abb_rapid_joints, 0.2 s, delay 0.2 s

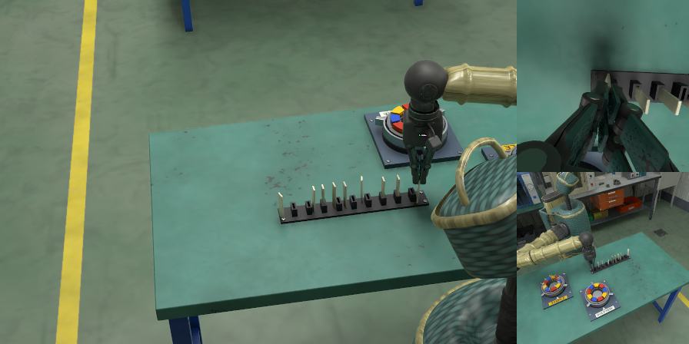R joints 127 64 74 120 113 97 -85, 580 -301 78, -1 0 -100, 64 77 0, 3. Torso joints 404. Base. Camera -492 737 1234, 68 -40 -61, -54 -84 -6
MoveAbsJ [127.0,63.9,73.5,120.4,112.5,96.8,-84.5], vmax, fine, tool0;
g_MoveTo 2.5;
Set_torso [403.8];
Set_base [0.0,0.0,0.0];

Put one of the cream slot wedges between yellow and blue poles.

MoveAbsJ [129.0,62.9,75.8,116.1,115.2,100.9,-84.8], vmax, fine, tool0;
g_MoveTo 0.0;
